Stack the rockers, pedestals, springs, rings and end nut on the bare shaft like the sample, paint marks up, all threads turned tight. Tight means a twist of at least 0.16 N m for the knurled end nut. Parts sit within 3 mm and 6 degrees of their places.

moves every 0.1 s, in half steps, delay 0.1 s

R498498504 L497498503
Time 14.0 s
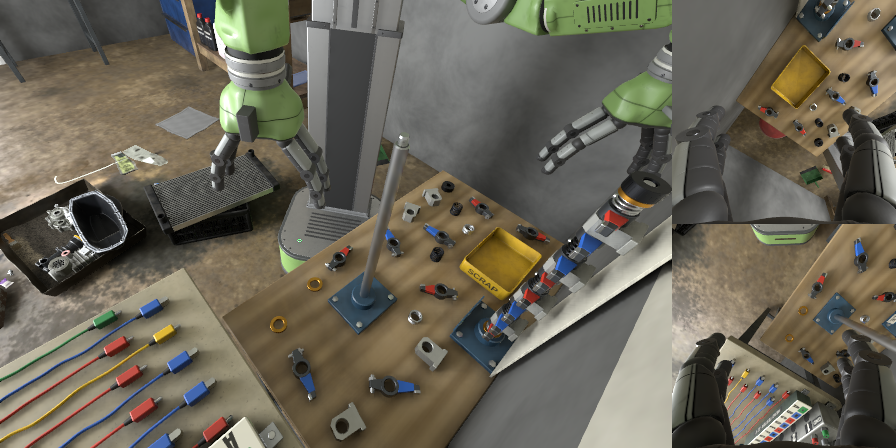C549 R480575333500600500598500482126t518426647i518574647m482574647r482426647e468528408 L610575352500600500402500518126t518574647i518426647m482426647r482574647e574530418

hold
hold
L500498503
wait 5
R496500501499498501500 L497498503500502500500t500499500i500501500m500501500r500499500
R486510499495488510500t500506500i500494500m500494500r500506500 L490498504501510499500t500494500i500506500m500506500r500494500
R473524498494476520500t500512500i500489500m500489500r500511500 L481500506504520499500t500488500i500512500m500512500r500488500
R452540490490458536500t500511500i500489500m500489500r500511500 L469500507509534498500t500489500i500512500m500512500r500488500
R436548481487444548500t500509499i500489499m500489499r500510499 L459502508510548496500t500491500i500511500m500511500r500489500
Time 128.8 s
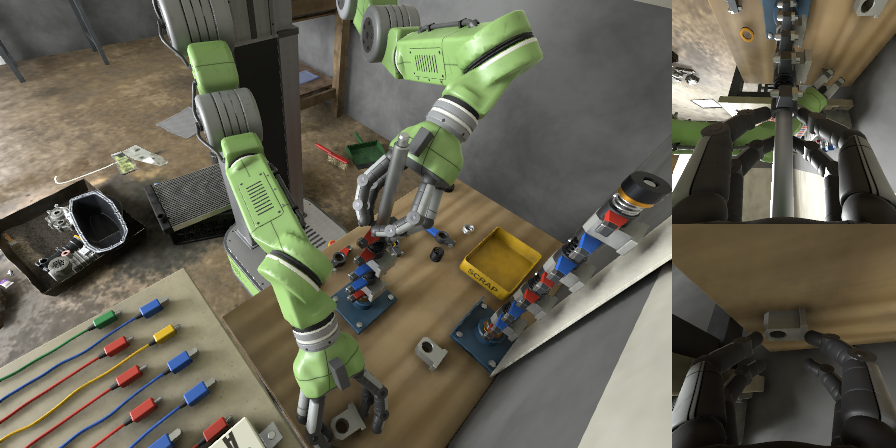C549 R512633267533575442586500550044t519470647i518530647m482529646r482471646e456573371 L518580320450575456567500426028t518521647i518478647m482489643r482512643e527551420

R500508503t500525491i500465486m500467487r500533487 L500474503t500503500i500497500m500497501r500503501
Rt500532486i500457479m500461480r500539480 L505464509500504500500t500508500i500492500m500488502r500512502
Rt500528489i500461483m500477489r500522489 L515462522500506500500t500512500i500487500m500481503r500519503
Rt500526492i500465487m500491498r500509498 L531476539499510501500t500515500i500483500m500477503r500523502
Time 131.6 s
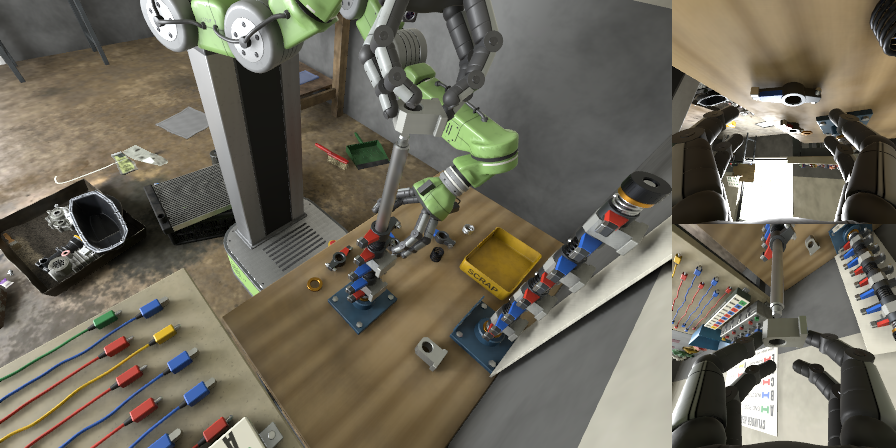C549 R522534320503574433600500504041t519472647i518529647m482518644r482482644e473543386 L537629359435574482527500404101t518558647i518441646m482442647r482558647e536565434

Ri500493498m500505501r500495501
Rt500504499i500494499r500496501
Rm500503501r500497501
Rt500506499i500490498m500499500r500501500
R497500503t500508498i500487497m500495499r500505499
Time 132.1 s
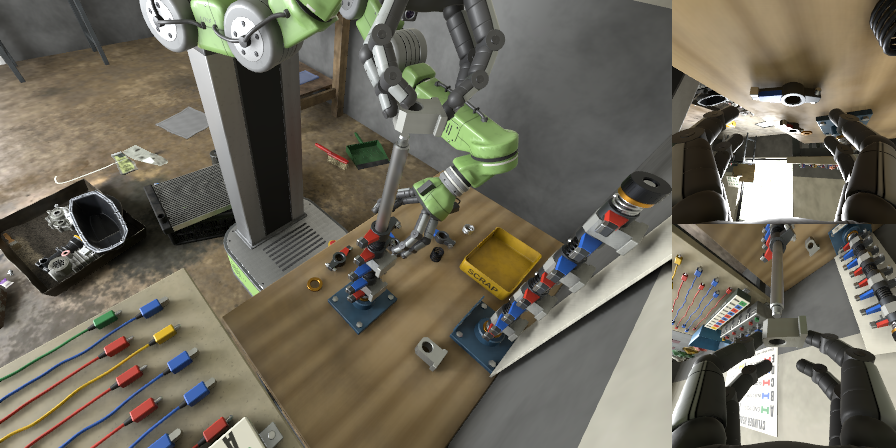C549 R522534320503575433600500504042t519472647i518530647m482523646r482477646e473543386 L537629359435574482527500404101t518558647i518441646m482442647r482558647e536565434

Rt500509498 L497498500
Rt500508498i500488497m500497499
Rt500507498i500490498m500501500r500499500
Rt500505499i500492499m500503501r500497501
R499500501t500504499i500494499m500505501r500495501
R499508501
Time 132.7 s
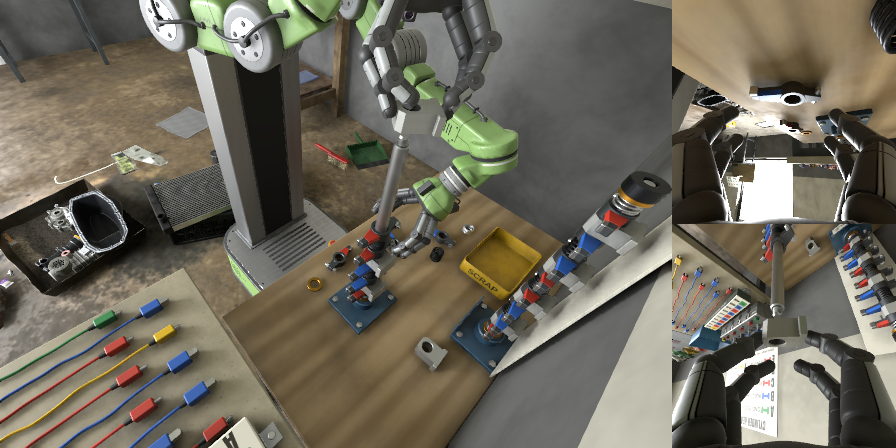C549 R522535320503575433600500504042t519472647i518530647m482520645r482481645e472543387 L536629359435574482527500404101t518558647i518441646m482442647r482558647e536565434

R499518501t500503499i500494499m500504501r500496501
R499526501t500505499i500491498m500499500r500501500
R499526501500504500500t500508498i500487497m500495499r500505499
R499526501499518501500t500511497i500484495m500491497r500509497
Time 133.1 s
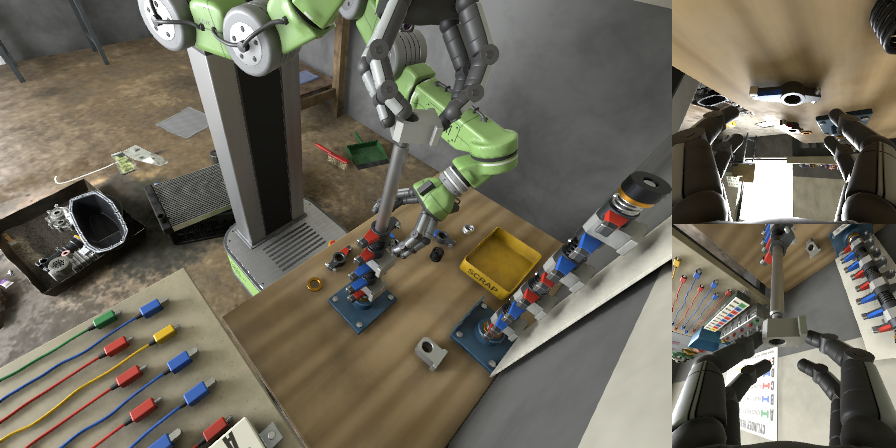C549 R522538319503575434600500504042t519471647i518530647m482524646r482477646e471545387 L536629359435574482527500404101t518558647i518441646m482442647r482558647e536565434

R499528501500532500500i500485496m500493498r500507498
R499542499500548500500t500509498i500488497m500498499r500502499e523494498
R497562497500558500500t500507499i500490498m500503501r500497501 Le501504499
R497586497500564500500t500506499i500492499m500505502r500495502e523484492 Le501508499
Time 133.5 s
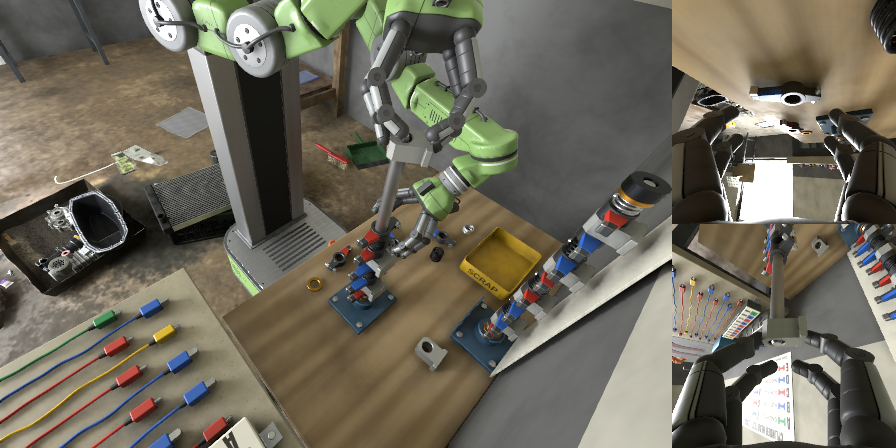C549 R521547319485575435597501478041t519472647i518529647m482516644r482484644e475545387 L536629359435574482527500404101t518558647i518441646m482442647r482558647e536565434

R494604497500564500500t500505499i500493499m500506502r500494502e520480489 Le501508499
R493604498499562499500t500505499i500495499m500505501r500495501e523470484 Le501504499
R494594500499554499500t500504499m500504501r500496501
R494570500499540499500t500505499i500494499m500501500r500499500
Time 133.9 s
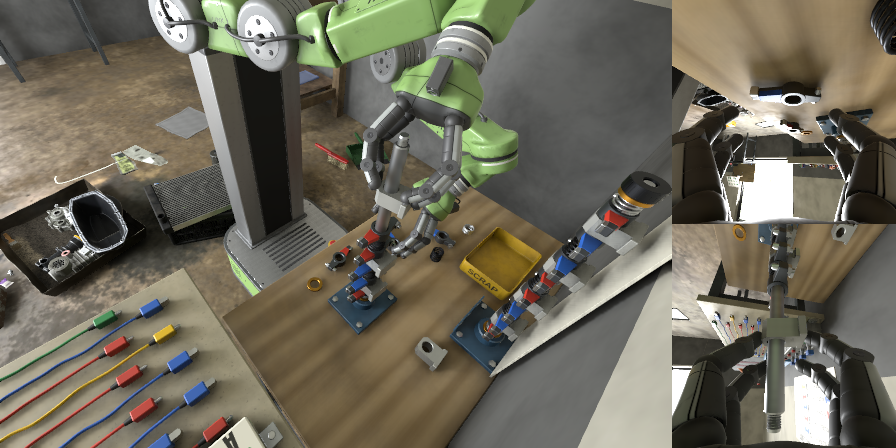C549 R520567319457574448578501437042t519471647i518529647m482522646r482478646e480539384 L537629359435574482527500404101t518558647i518441646m482442647r482558647e536566434

R494546500501522499500t500508498i500489498m500496499r500504499 L499500501
R496520501500510497500t500510498i500486497m500493498r500507498
R497506503m500493498r500507498
Ri500487497m500497499r500503499
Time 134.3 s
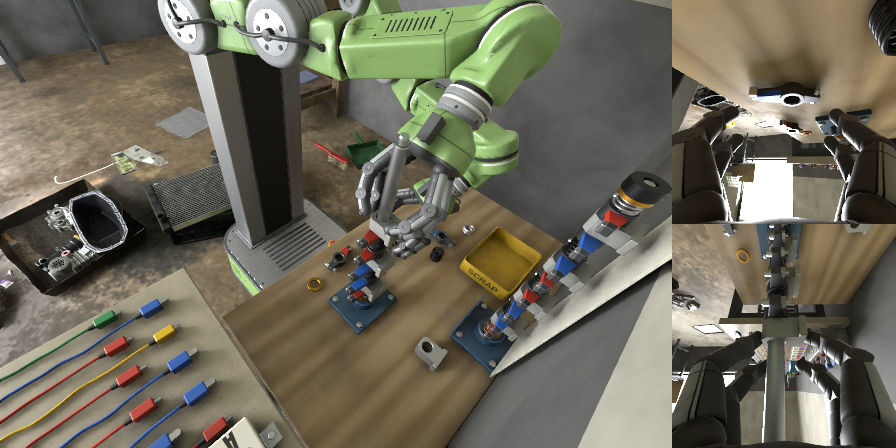C549 R519576319450574455567501426041t519471647i518529647m482520645r482480645e482539382 L537629359435574482527500404101t518558647i518441646m482442647r482558647e536566434

Rt500507498i500490497m500501500r500499500
Rt500505499i500493499m500503501r500497501 L499502501t500495500i500504501m500501500r500498500
Rt500502499i500497499m500501500r500499500 L499514501500498500500t500489500i500509501m500507500r500492500
R499498501t500499500i500500501m500499500r500501500 L497528500500496497500t500487500i500513500m500510499r500489500
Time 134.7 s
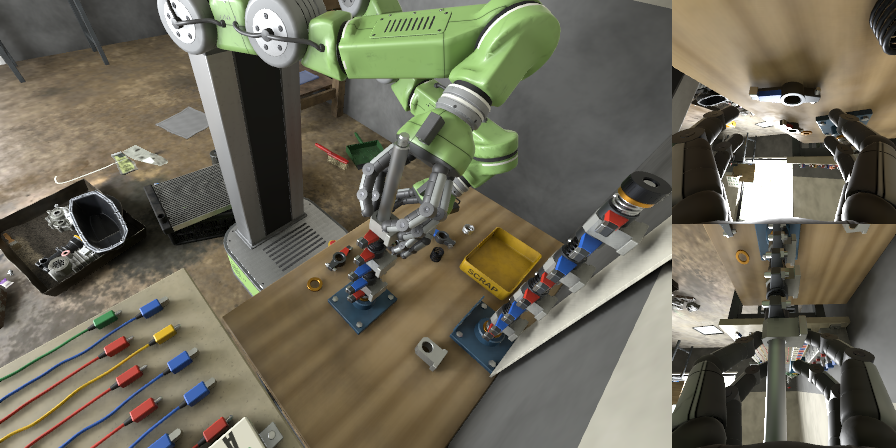C549 R519576319451574455567500426041t519472647i518529647m482518644r482482644e482539382 L537629359435574482527500404099t518557647i518442646m482442647r482558647e536566434

Rt500499500i500501500m500500499r500500499 L497530500t500492500i500511500m500510500r500489500
R497494500t500498500i500502500m500501500r500499500e501484499 L499524499t500496500i500504500m500504500r500496500e500504497
R497480500500498500500t500498500i500502500m500503500r500497500 L499514501t500509500i500499500m500505500r500496500
R500466503500494500500t500495500i500505500m500508501r500492501 Lt500495500i500520498m500518498r500483498
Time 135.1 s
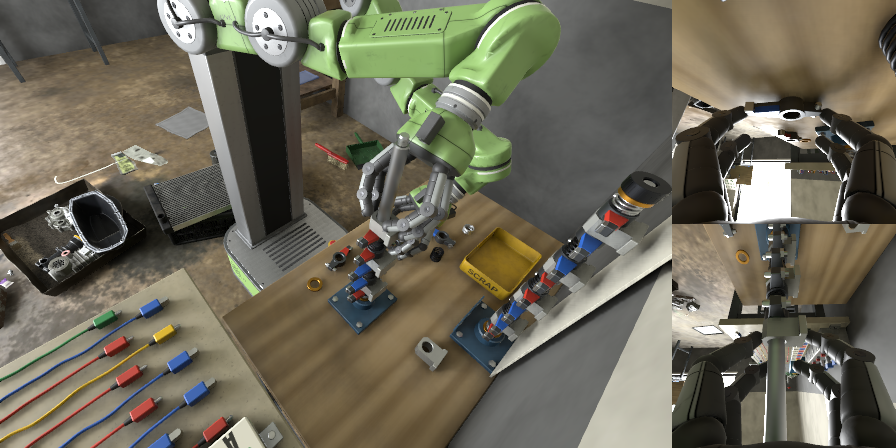C549 R519576319451574455567500426045t519470647i518531647m482518644r482482644e482538382 L536634359436575481528500404080t518548647i518451647m482452647r482547647e536568434

R504462519500480500500t500490500i500510500m500517502r500483502 Lt500479498i500539493m500537493r500464493
R506468536500464500500t500493500i500507499m500516502r500483502 Lt500462492i500555482m500549483r500451483
R504482554499448501500i500503499m500512501e448550550 L499500501t500470495i500544488m500529491r500471491e501502499
R499498566499438501500m500506501e433578554 L499498501t500471496i500540491m500507499r500492499e501496499
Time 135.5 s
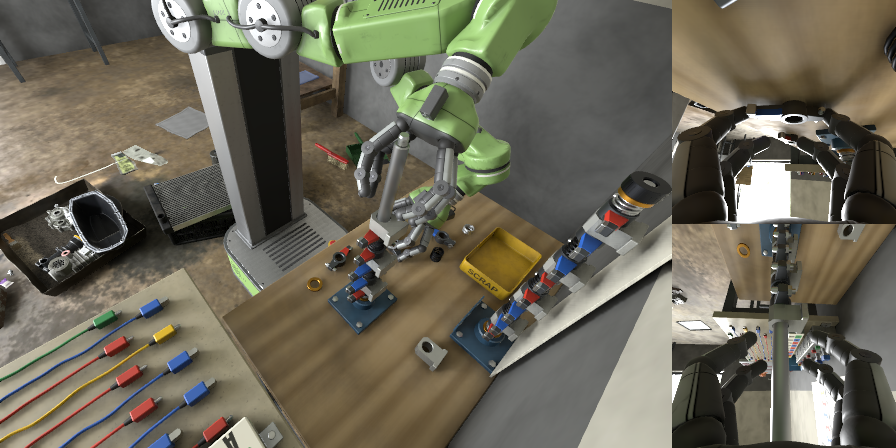C549 R521568323460575447580500440062t519461647i518539647m482534646r482466646e475540389 L536635359436575482528501404076t518548647i518456646m482493637r482507637e536568433

R482526569499438501500e413592553 L499486501499496501500t500480498i500531495m500487507r500512507e501494499
R464550564501444501500r500498500e393580550 L497472500499494501500t500485499i500524498m500482507r500517507e494494511
R446570550501446501500m500501500e371566546 L496450496499486499500t500488499i500520498m500481505r500519505e485500525
R432582538501442501500e348556548 L493430495499474499500t500490500i500517499m500486503r500515503e476504539
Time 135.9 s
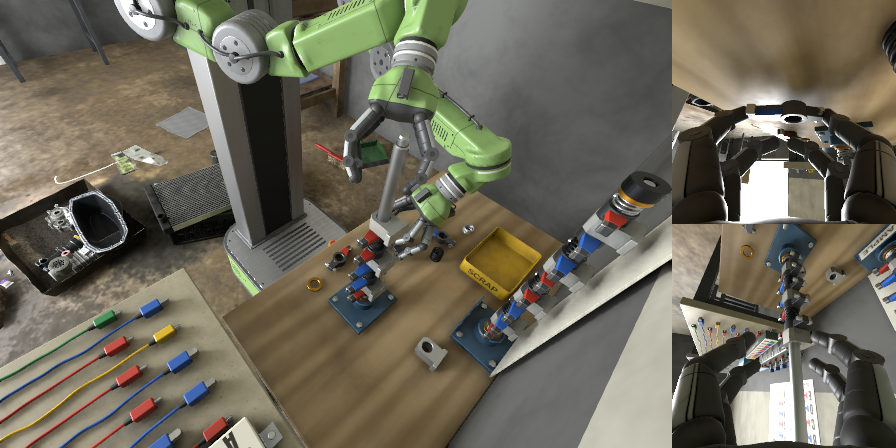C549 R518573335483574435597500475061t519461647i518538646m482538647r482463646e460554397 L536633359436574480531501405077t518548647i518455646m482484643r482515643e536567434

R423584525500438500500 L489410491500460500500t500492500i500515499m500490502r500511502e465506551
R419584512500438500500t500501500 L486400488500450500500t500493500i500514499m500493501r500507501
R421586505499438501500 L484396482499444501500i500512500m500495501r500505501
R426588506499440501500 L482396478499440501500t500493500m500496500r500504500
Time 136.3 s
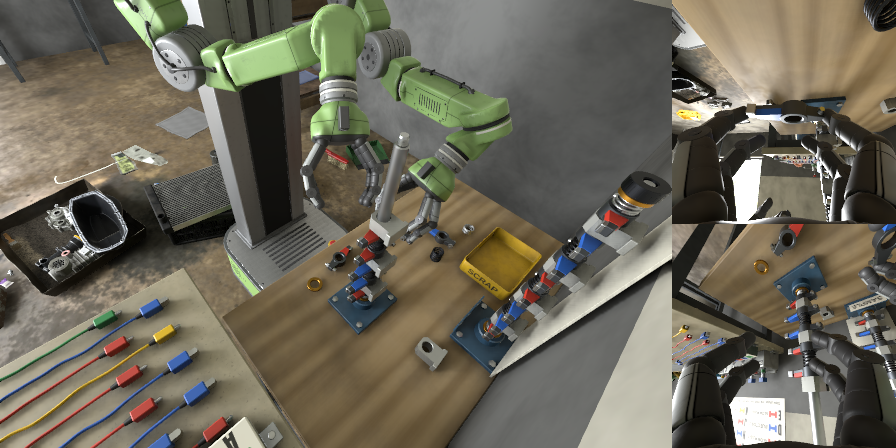C549 R504591340512575435598500518061t519461647i518538646m482538647r482462646e427563408 L535616356445575464555500416078t518549647i518455647m482469646r482531646e528568445

R440588506499448499500 L481396474500440503500t500494500i500511500m500497500
R456582503499460499500 L480396472500442503500m500497500r500503500
R473568498499474499500 L477396469499444501500
R490550495499488499500 L476396468500444500500i500510499
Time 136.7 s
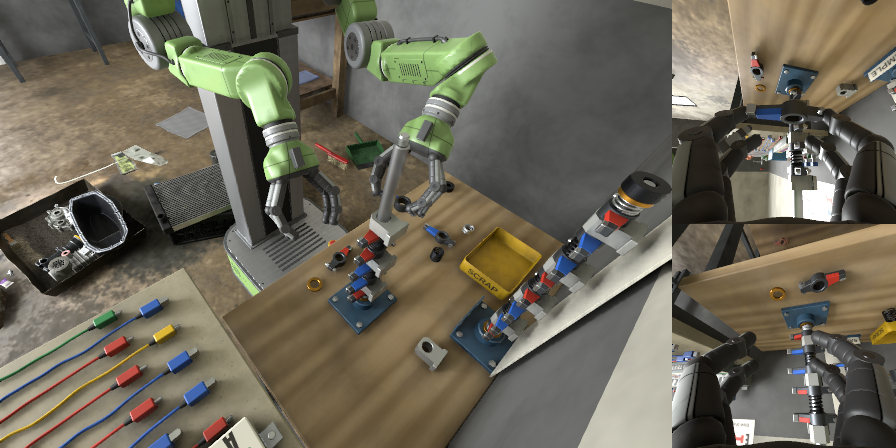C549 R492608341534575443585500552061t519462647i518538646m482539647r482461646e412562427 L532594351465575444585500447079t518549646i518455647m482465646r482535646e521566453

R499528496 L474394469500444500500
R500512497500498500500 L473394471499444501500m500499500
L471392472499446501500i500510500
L471390472500444500500
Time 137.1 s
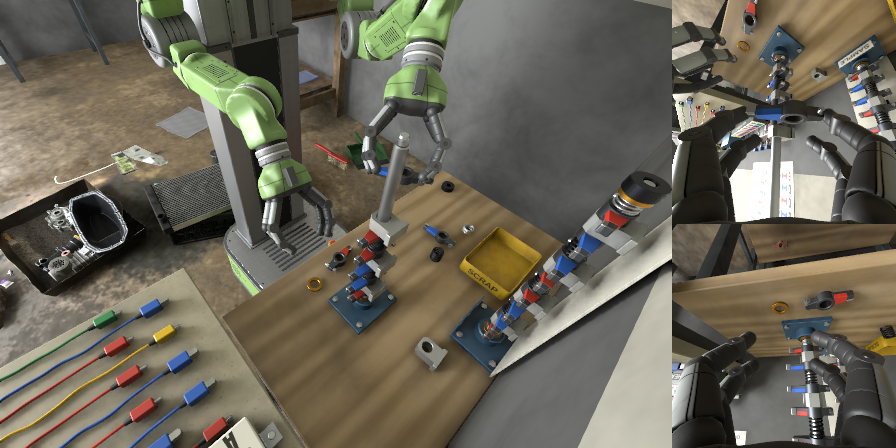C549 R491615340538574445582500557061t519462647i518538646m482539647r482462646e414563431 L527573344490575434599500484079t518549646i518455647m482464646r482536646e517561451

L473392468500444500500t500494500r500501500
L475398464500442500500
L476406454500442500500
L480414443500442500500
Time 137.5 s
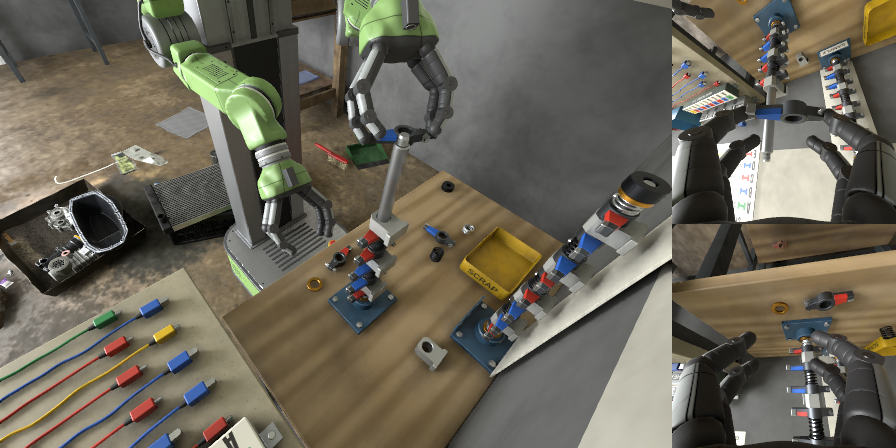C549 R491616340538574445582500557061t519462647i518538646m482539647r482462646e414563431 L523551337517575435597500525079t518549646i518454647m482464646r482536646e512550439

L484434436500446500500
L488458434499456501500
L494478446497468500500
L499492463499480499500
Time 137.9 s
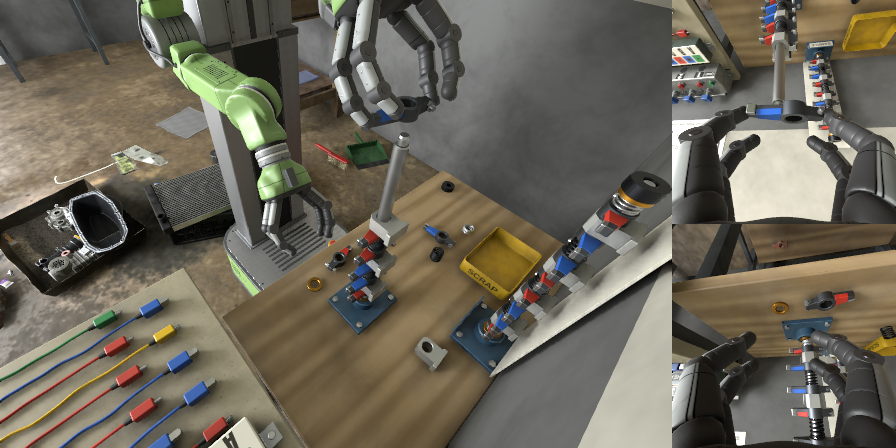C549 R491616340538574445582500557061t519462647i518538646m482539647r482462646e414563431 L520537324539575447581500559079t518549646i518454647m482464646r482536646e504533420

L501498483500490500500
L502500496499496501500
hold
hold
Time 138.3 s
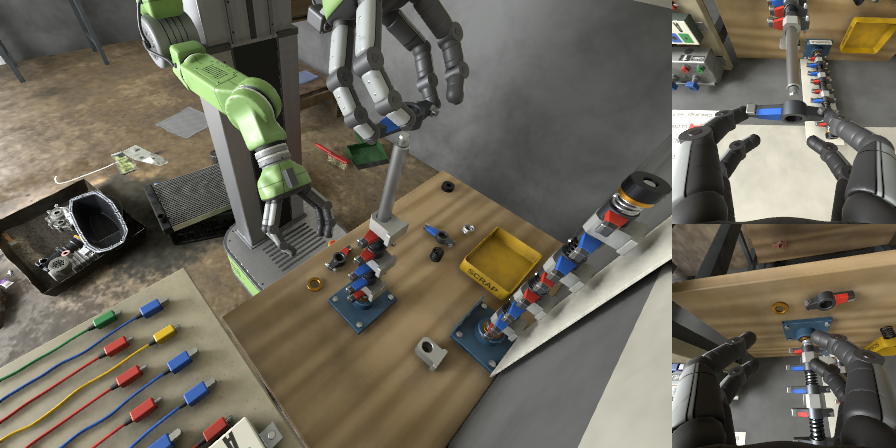C549 R491616340538574445582500557061t519462647i518538646m482539647r482462646e414563431 L520536318545575451574500567079t518549646i518454647m482464646r482536646e502529415

hold
hold
hold
R503498503 L501500504
hold
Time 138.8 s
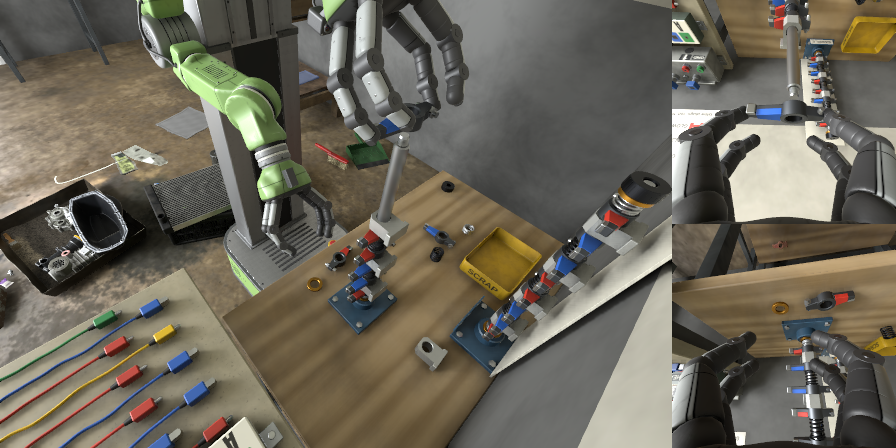C549 R491616340538574445582500557061t519462647i518538646m482539647r482462646e414563431 L520536318545575451574500567079t518549646i518454647m482464646r482536646e502529415

L501498504
hold
hold
Rt500504500i500496500m500496500r500504500 L500508503
Rt500505500i500495500m500495500r500505500 L500518503
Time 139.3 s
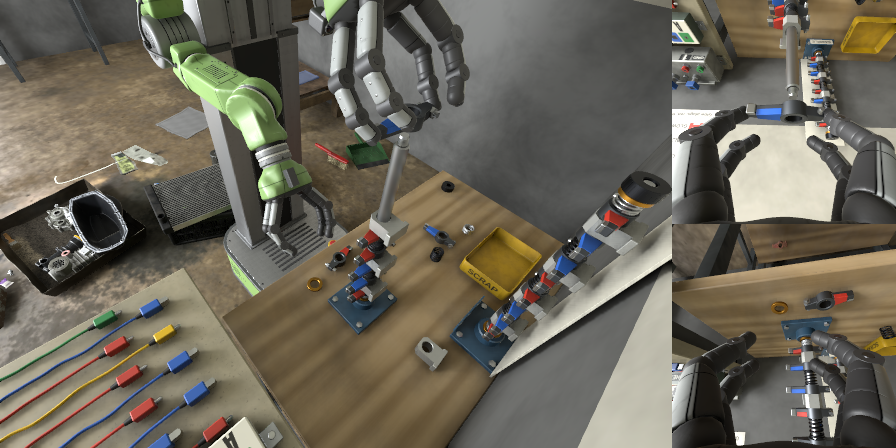C549 R491616340538574445582500557061t519462647i518538646m482539647r482462646e414563430 L520536318545575450574500567079t518549646i518454647m482464646r482536646e503529415

Rt500505499i500495500m500495500 L501524504
Rt500505499i500495500m500495500r500505500 L500524506
Rt500504500i500495500m500495500r500505500 L498522504
Rt500508499i500489498m500489498r500511498 L500524503
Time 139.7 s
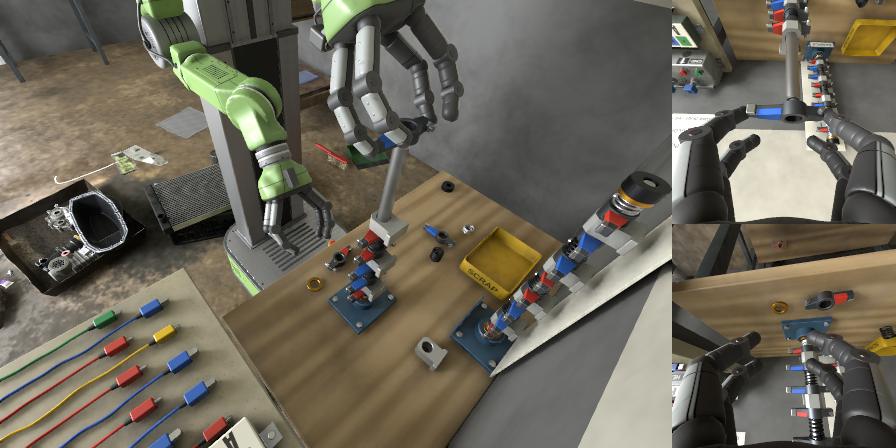C549 R491616340538574445582500557050t519468646i518533646m482533647r482466646e414563430 L520541318544575450574500567079t518549646i518454647m482464646r482536646e503532416

Rt500501500i500498500m500498500r500501500 L500534503
Rr500500501 L501548504
Rr500497501 L501570504500498500500
L501586504
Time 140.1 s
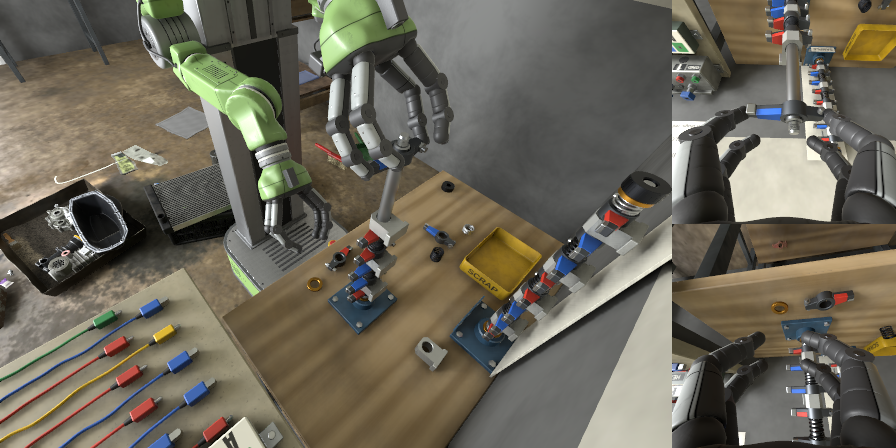C549 R491616340538574445582500557041t519471646i518528646m482528646r482471646e414563430 L520549318544575451574500567079t518549646i518454647m482464646r482536646e503536418

L500590503
L500580503
L500560503
L498538504
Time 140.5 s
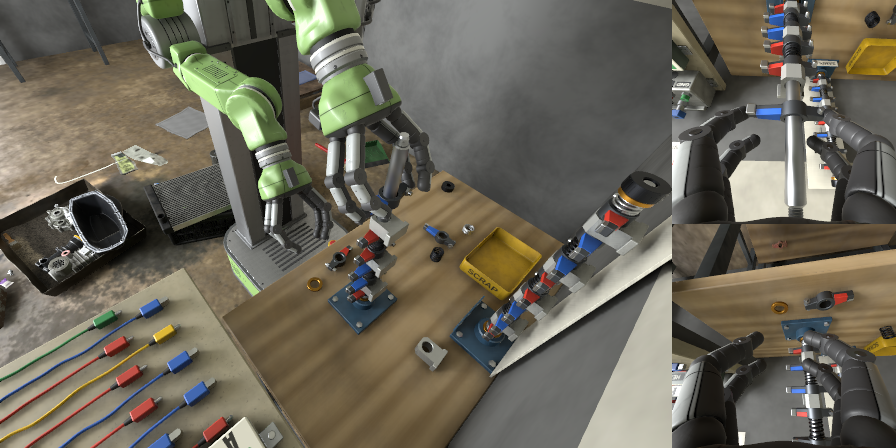C549 R491616340538574445582500557043t519470646i518529646m482530647r482470647e414563430 L520566318545575451574500568079t518549646i518454647m482464646r482536646e504544421

L500516503
hold
hold
hold
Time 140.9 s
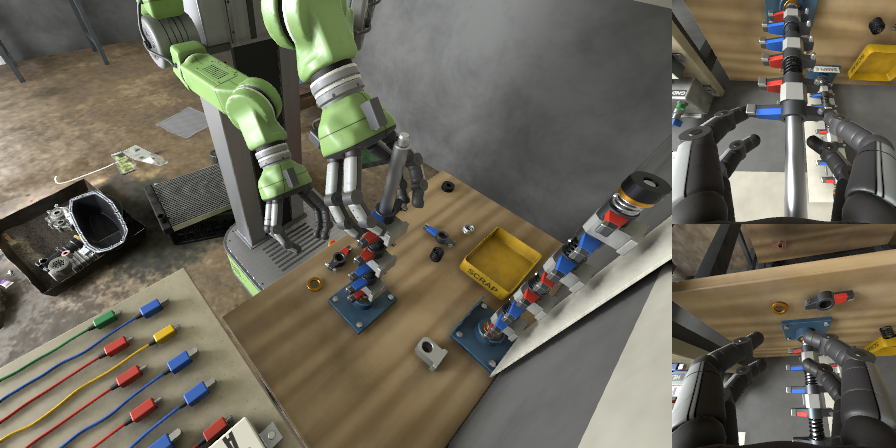C549 R491616340538574445582500557043t519470646i518529646m482530647r482470647e414563430 L520572318545575451574500568079t518549646i518454647m482464646r482536646e504547422

hold
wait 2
L500496506
hold
hold
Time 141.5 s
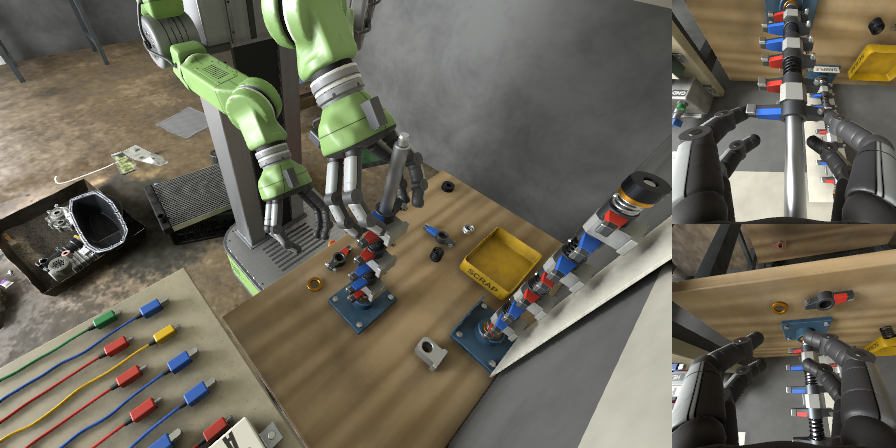C549 R491616340538574445582500557043t519470646i518529646m482530647r482470647e414563430 L520572319545575451574500568079t518549646i518454647m482464646r482536646e504547422

hold
Re500510500 Lt500497500i500505500e500498500
Lt500499500i500500501
L500496503t500501500i500499500m500499500r500501500
L500492503t500502500i500499500m500498500r500502500
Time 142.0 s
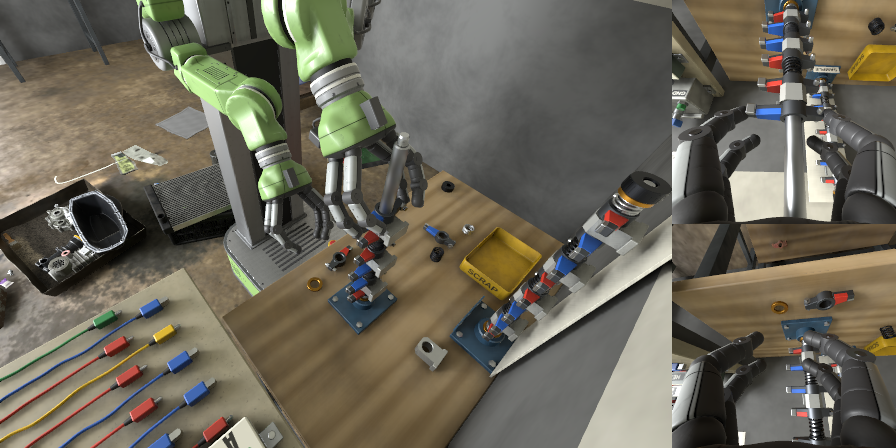C549 R491616340538574445582500557043t519470646i518529646m482530647r482470647e414564430 L520572319545575451574500568081t518549646i518453647m482464646r482536646e504547422

L500482503t500503500i500498500m500497500r500503500
L501468507500502500500t500503500i500497500m500496500r500504500
L502462523500512500500t500507500i500492500m500487500r500513500
R501500504 L505464544499524499500t500510500i500488499m500481500r500520500
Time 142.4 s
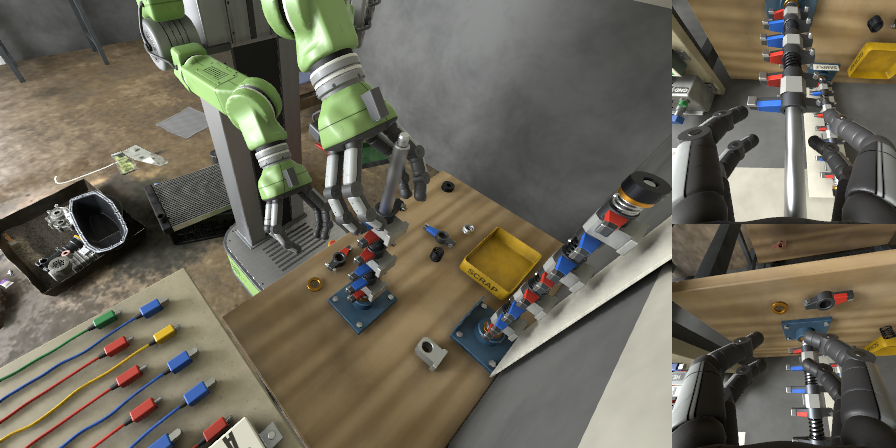C549 R491616340538574445582500557043t519470646i518529646m482530647r482470647e414564430 L520567319544575450575500567086t518553646i518450647m482460646r482540646e504546424

R505502514499492499500 L514474568499538499500t500507500i500491499
R513504529499482499500 L528486586500548500500t500502500i500496499m500490500
R524508549499470499500 L549506591500552500500t500498500r500503500
R539510562497460497500 L566526586500554500500
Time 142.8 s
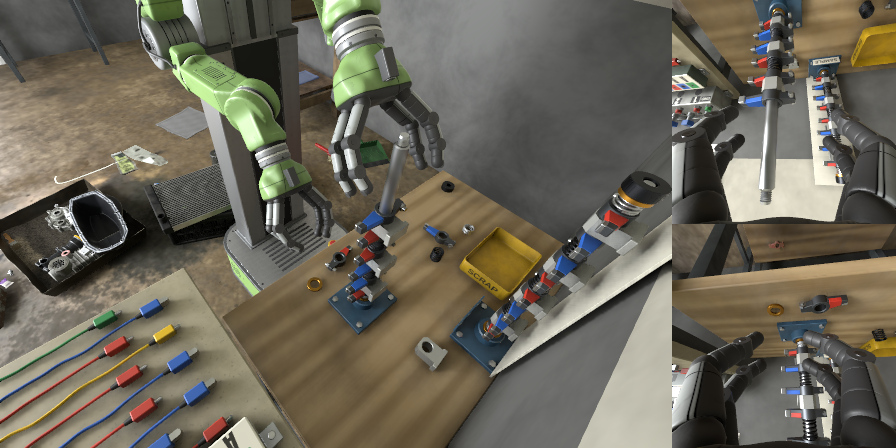C549 R493616344543574448577500564043t519470646i518529646m482530647r482470647e412563432 L523563333528574439590500543103t518560647i518441647m482442647r482558646e511553443

R560510567497456497500 L579544574501552499500
R582504563499456499500e487502480 L589554564501550499500e527536562
R600498538500466500500 L593562556503544500500
R614490509500480500500 L596566553503542500500
